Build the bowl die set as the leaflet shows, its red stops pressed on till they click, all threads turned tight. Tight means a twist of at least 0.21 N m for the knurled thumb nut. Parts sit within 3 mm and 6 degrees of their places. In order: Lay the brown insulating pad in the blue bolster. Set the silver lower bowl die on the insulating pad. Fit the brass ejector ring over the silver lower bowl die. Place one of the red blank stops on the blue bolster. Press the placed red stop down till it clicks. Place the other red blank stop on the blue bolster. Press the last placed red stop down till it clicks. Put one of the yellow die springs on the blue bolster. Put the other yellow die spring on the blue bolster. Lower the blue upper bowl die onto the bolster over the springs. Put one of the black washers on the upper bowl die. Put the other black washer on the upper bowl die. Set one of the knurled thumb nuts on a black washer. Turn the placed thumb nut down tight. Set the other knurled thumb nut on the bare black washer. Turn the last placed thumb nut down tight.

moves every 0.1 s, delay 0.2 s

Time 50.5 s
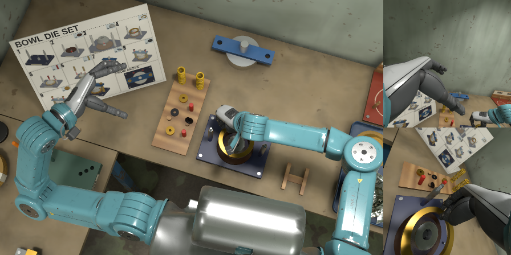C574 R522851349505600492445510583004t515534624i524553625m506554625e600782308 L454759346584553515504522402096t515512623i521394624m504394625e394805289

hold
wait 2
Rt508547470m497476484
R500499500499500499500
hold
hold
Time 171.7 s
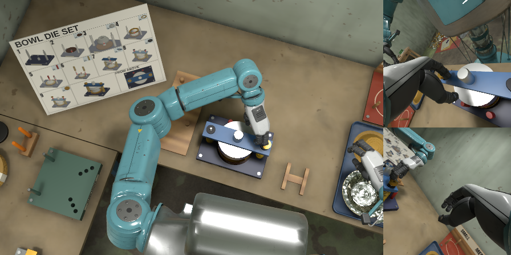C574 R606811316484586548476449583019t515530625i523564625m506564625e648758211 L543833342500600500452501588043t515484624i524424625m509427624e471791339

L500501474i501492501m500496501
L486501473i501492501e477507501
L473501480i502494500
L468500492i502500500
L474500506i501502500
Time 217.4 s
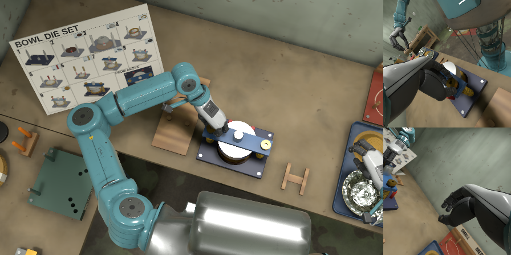C574 R607811317483586548476449583019t515530625i523564625m506564625e648758211 L510835345501600500421501561019t517471624i525433625m505440624e429788333

Lt500501500i500498500m500497500
Lt499506500i500494500m500492500
Lt498512500i499489500m501484500
Lt498510500i499492500m501485500
Lt498506500i499497500m501491501
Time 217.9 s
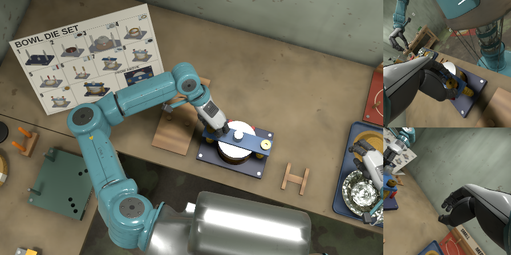C574 R607811317483586548476449583019t515530625i523564625m506564625e648758211 L510835345500600500421500562030t518476624i525428626m505434624e429788333

Lm501498501
Lt499500500
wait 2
L495489499502486493500
L487480499505472486500
L474479503506465482500
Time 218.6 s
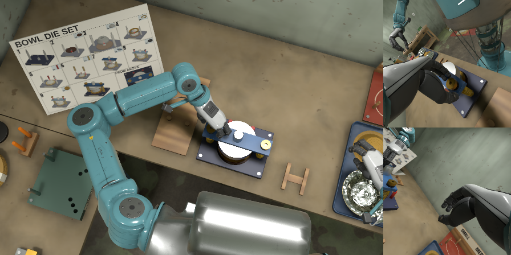C574 R607811317483586548476449583019t515530625i523564625m506564625e648758211 L510835345500600500421500562046t515484624i524423626m506423626e429788333

L464482509506464481500
L459485514506464481500
L457486516506466482500
L457485517503473486500
L458484518500480491500
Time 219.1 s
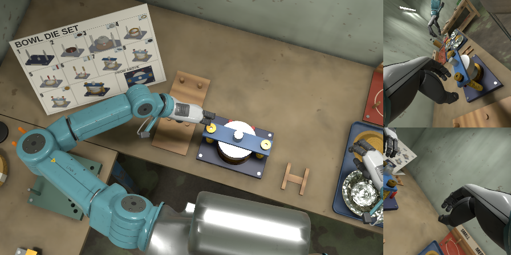C574 R607811317483586548476449583019t515530625i523564625m506564625e648758211 L496825349526595518403524508046t515484624i524423626m506423626e399776311

L458485520498484493500
L459488519498485493500
L464500516498485493500
L472512512498485494500
L484516507498488495500
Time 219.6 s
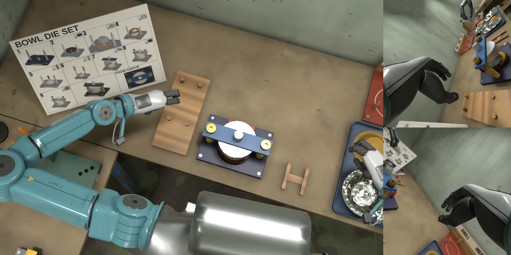C574 R607811317483586548476449583019t515530625i523564625m506564625e648758211 L474817359533589530413541472046t515484624i524423626m506423626e389756294

L494515503499490496500
L499513500499491496500
L501510499499493497500
L501506499
hold
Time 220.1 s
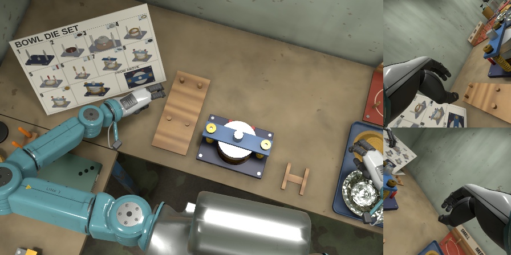C574 R607811317483586548476449583019t515530625i523564625m506564625e648758211 L466823363534587535426548453046t515484624i524423626m506423626e388763288

hold
hold
hold
hold
hold
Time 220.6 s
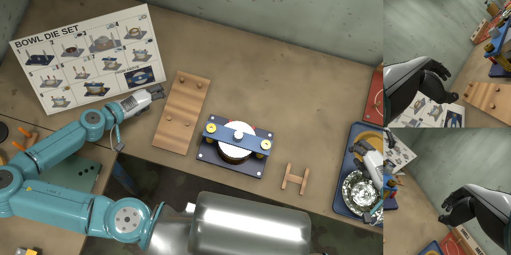C574 R607811317483586548476449583019t515530625i523564625m506564625e648758211 L466825363534587536428549451046t515484624i524423626m506423626e387765288

hold
hold
hold
hold
hold
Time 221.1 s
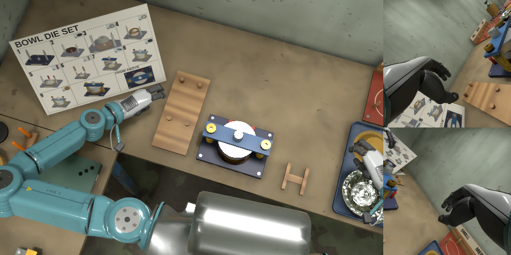C574 R607811317483586548476449583019t515530625i523564625m506564625e648758211 L466825363534587536428549451046t515484624i524423626m506423626e387765288

done
